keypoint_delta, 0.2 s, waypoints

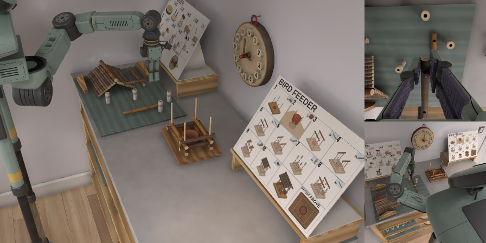R -120 829 1532, -1 100 0, 39 0 -92, 14. Base. Camera 982, 0 57 82, 100 -1 0

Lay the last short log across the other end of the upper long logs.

R540487461503500495497500505 B500500500
